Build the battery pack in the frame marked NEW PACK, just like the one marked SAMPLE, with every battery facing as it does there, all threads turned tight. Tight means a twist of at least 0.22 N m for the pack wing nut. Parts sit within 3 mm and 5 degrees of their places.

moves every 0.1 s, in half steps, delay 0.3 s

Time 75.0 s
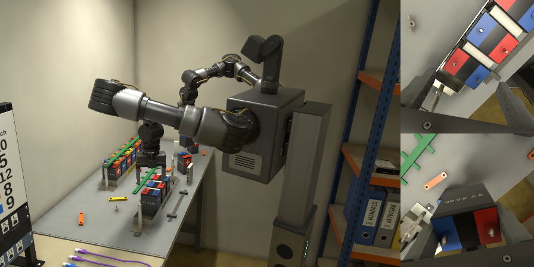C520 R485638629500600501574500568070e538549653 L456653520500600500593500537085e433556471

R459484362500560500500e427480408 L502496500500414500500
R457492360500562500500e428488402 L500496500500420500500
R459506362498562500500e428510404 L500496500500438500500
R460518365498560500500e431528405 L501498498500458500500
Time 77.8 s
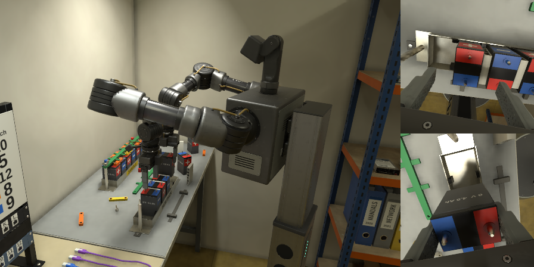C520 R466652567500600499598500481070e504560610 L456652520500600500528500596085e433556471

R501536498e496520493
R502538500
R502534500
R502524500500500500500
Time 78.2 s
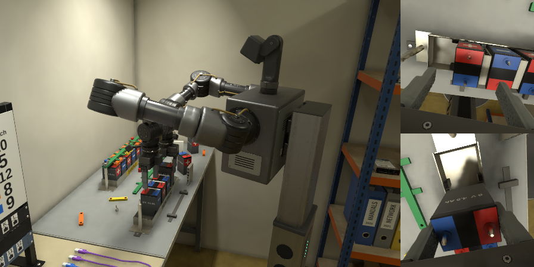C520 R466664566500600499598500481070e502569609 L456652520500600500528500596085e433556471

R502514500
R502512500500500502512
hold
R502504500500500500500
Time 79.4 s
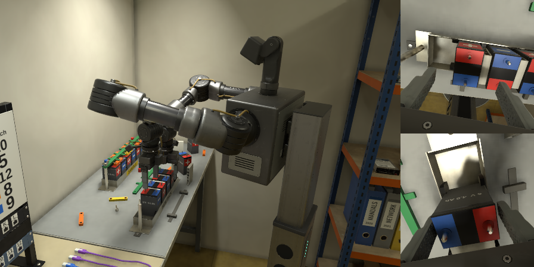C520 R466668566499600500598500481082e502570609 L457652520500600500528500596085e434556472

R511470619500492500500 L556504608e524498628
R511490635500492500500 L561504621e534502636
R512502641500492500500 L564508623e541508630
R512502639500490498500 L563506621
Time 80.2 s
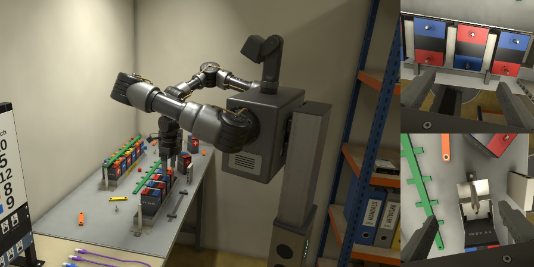C520 R469655602500600499599500489085e516559635 L474654555500600499528501596085e445558514

R511506637500492500500 L558518608
R511508635500490500500 L551518595502500501500
R510512637500490500500e531522536 L537518569
R511512635502490500500e526530531 L521514544
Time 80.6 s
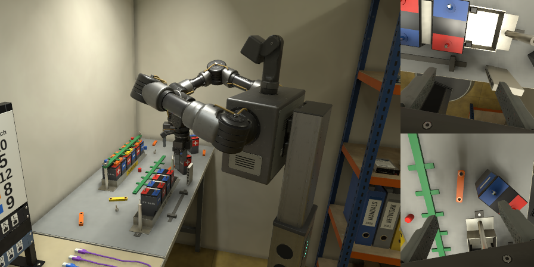C520 R471655628500600500600500495085e525558645 L486657577500600499528501596085e458562533

R510514629502492500500e519544526 L508508519
R509514617502492500500e510538516
R506514589
R504510561502496501500
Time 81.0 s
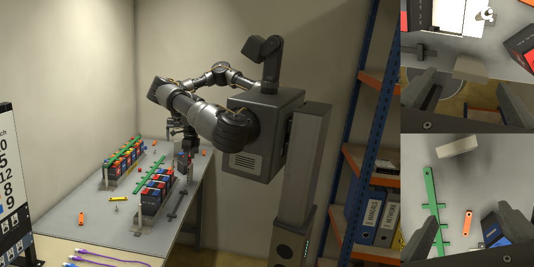C520 R473657654500600500600500501085e530564651 L493660589500600500528500596085e466565541

R501506529
R500502510
R500500502500500500500
hold
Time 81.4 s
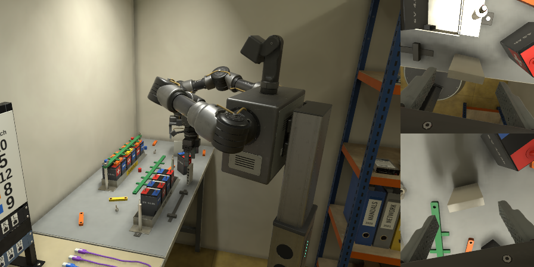C520 R474660669500600500600500505085e530568652 L493660590500600500528500596085e466565541

hold
hold
hold
hold
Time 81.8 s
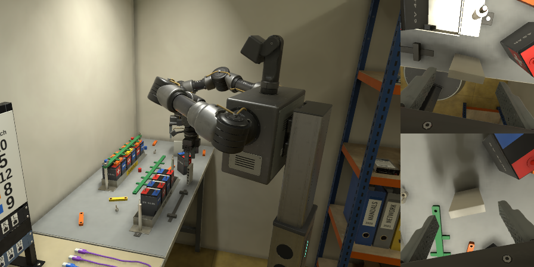C520 R474660670500600500600500505085e530568652 L493660590500600500528500596085e466565541

R499500496 L498500500
hold
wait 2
L500518498
L500536498
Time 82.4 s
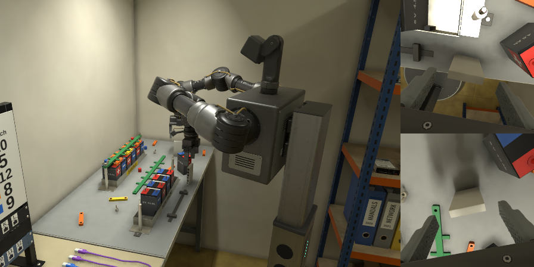C520 R474660670500600500600500505085e530568652 L492660590500600500528500596085e466565541

L500554498
L500558500
L500546500
L500528500500500500468
hold
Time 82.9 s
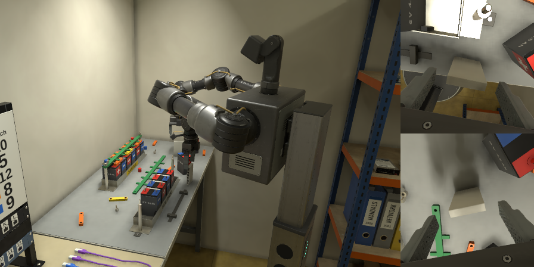C520 R474660670500600500600500505085e530568652 L492667589500600500528500596085e466571542

hold
hold
hold
hold
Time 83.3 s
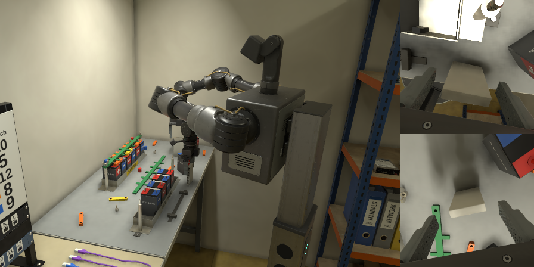C520 R474660670500600500600500505085e530568652 L492672590500600500528500596074e466574542

L500496498
L500484498500500500497
L499468494500498500500e497470495
L488440476500486500500
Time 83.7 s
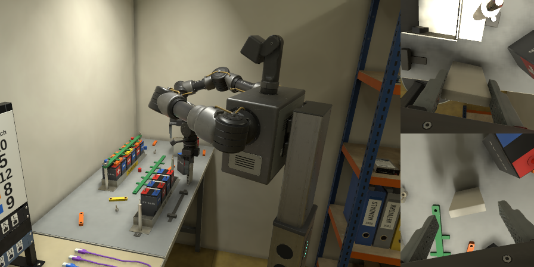C520 R474660670500600500600500505085e530568652 L492672590500600500528500596056e466574542

L478418450498470500500
L465404428498458499500
L458402417498452499500e445420424
L454402410498448499500e451410415
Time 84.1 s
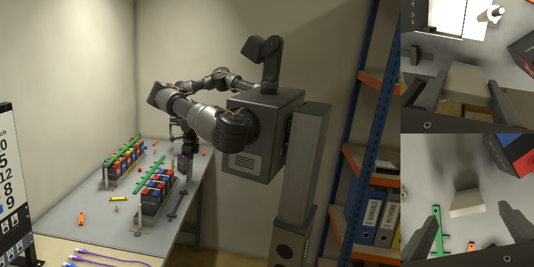C520 R474660670500600500600500505085e530568652 L491665587499600500522500597056e465569541

L453410404496444499500e454416408
L454430398496438499500e450442399
L447452389496434499500e455448394
L441474378496428499500e452462382
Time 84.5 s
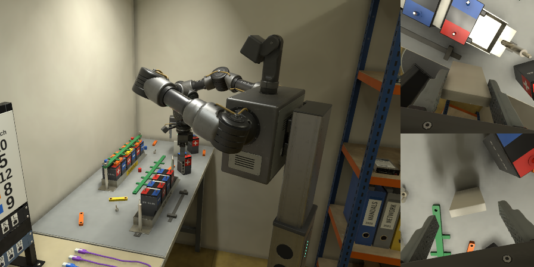C520 R474660670500600500600500505085e530568652 L482645569500600499487501599056e452551522

L437490373495426497500e450482372
L440498374497426497500e450502366
L437500373497424497500e459508358
L440498374497424497500
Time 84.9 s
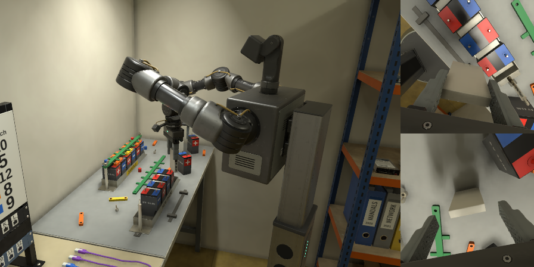C520 R474660670500600500600500505085e530568652 L472638548502600498445503583056e443544501

L440502376497426497500
L447510389497434497500
L456520408498446499500
L469524437498462499500
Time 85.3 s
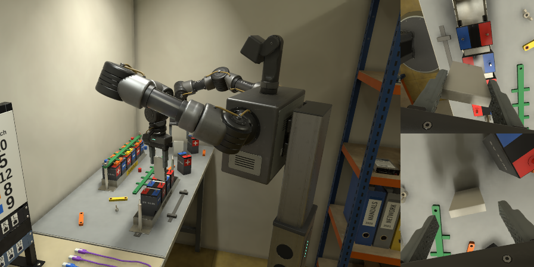C520 R474660670500600500600500505085e530568652 L461638524505600498412505547056e436546473

L482524465498478500500
L493514487498490500500
L499506496
hold
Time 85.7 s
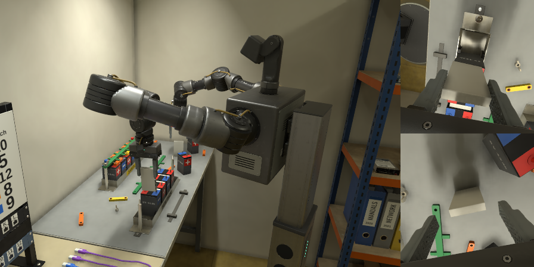C520 R474660670500600500600500505085e530568652 L454642511507600499402507521056e435552456

hold
hold
R500506500 L498520500e497506505
R500512500 L498542500500502500500
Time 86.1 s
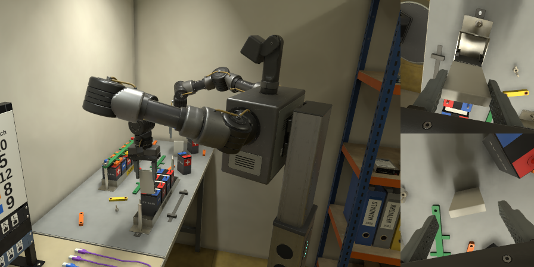C520 R474660670500600500600500505085e530568652 L454643510507600498402507519056e435552456

R500516502 L498570500
R498516500 L500584502
R498516500 L500578502
R498516500 L501562504
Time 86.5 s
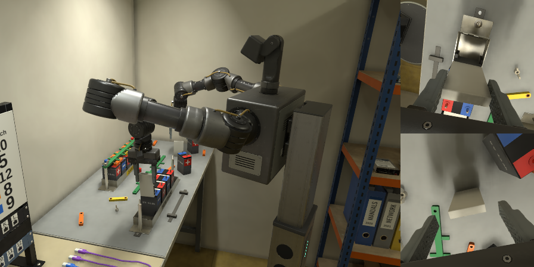C520 R474662670500600500600500505085e529569652 L454650510507600498402507520056e434556458

R500518500 L501538506
R502520500 L501524504
R502522500 L500512500
R500522500 L498506500
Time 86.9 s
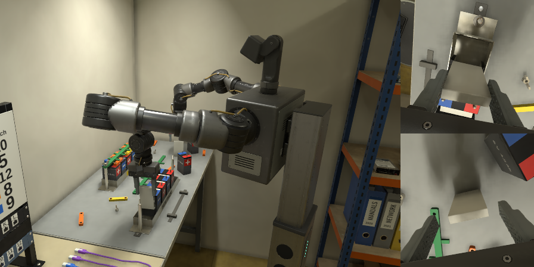C520 R473665670500600500600500505085e529572651 L454662511507600498402507520056e432566461

R498522500 L500506500503500505500
R500520500e498524499 L504508499504500509500
R500516502e500524500 L506514499503500512500
Re500518500 L506520499502500508500
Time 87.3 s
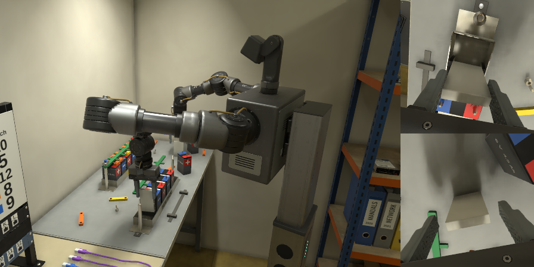C520 R474669670500600500600500505085e528575651 L454664511506600499402506520056e432567461

R500508502 L504530499
L502530500500500502500
R501506498 L501528498
R500504498500500500468 L500518500500500500512
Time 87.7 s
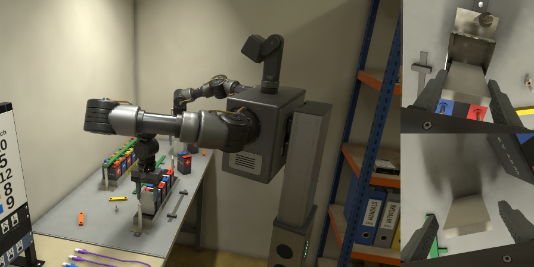C520 R473671670499600500600501505085e528578651 L454668511500600500402500520056e431569463

L500508500500500500500
hold
hold
hold
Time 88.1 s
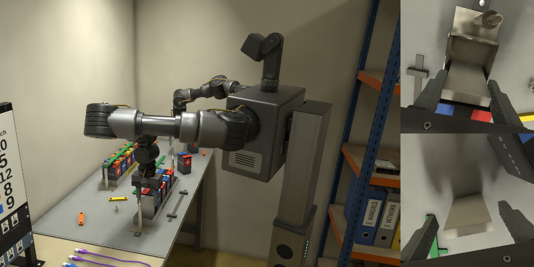C520 R474672670500600500600500505071e528579650 L455672511500600500402500520067e431573463

hold
R500496500500500500497 L500496500
R500484500 L500484500
R501466494 L500468500
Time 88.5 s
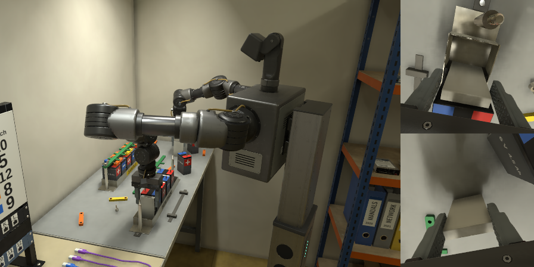C520 R474672670500600500600500505056e528579650 L455672511500600500402500520068e431573463

R498444466500502498500 L502442500e507452496
R498426429500506498500e512444506 L502422500500504500530e510434491
R493416399501508498500 L502420500500522500500
R492412387501508498500e499424488 L500434498500544500500
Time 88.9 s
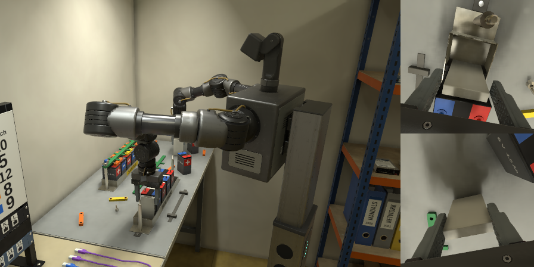C520 R473667668500600500600500504056e529575651 L454667511500600500402500520068e431569463

R493416381499508496500e488430476 L500462498500564500500
R490418379499508496500e484422465 L500480500500576500500
R491424375499510496500e477428456 L500492500500578500500
R491432375499510496500e473428447 L500494500500570500500
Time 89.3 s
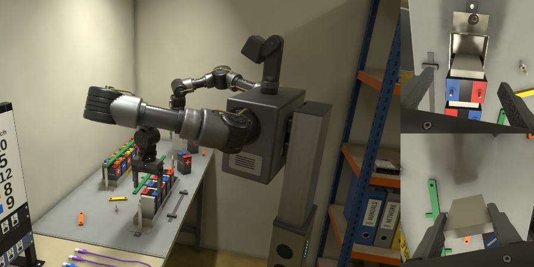C520 R472651649501600501600499499056e529562650 L455654511500600500410499543098e433558460

R492444368497510497500e468446444 L500496500500554500500
R491456365497510497500e465452436 L500498500500536500500
R490470361499510496500e461462429 L500500500500518500500
R490478361499510496500e458472424
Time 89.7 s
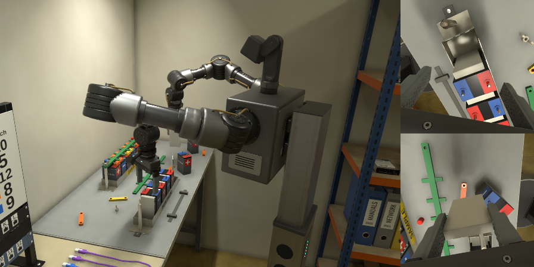C520 R470638625503600500600497493056e524549641 L455653511500600501438500579098e433557460

R490492359499510496500
R490508363500510498500
R492530377500510498500
R492544397498508499500
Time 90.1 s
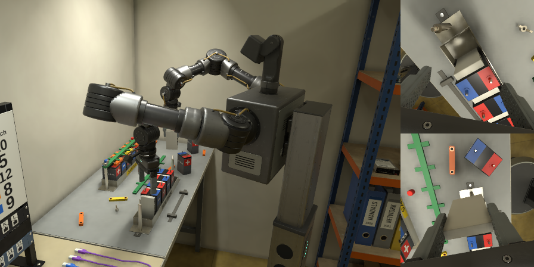C520 R469634598505600500599495486056e516544627 L455653511500600501445500583098e433557460

R496544429
R496534458
R500518484500502500500
hold
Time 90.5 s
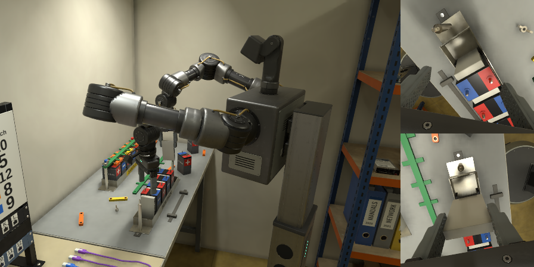C520 R467640578507600499598493481056e508550615 L455653511500600501445500583098e433557460

hold
R500500500
hold
hold
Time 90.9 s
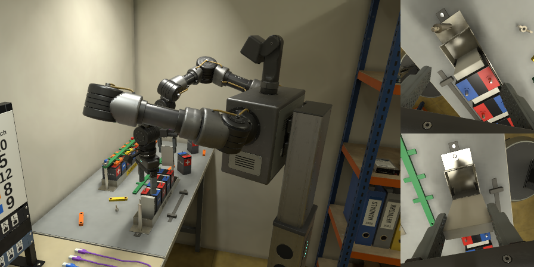C520 R467643576507600499598493480056e507552614 L455653511500600501445500583098e433557460

hold
R500498502
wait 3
R500520500
R498544500498498500500
R498572500
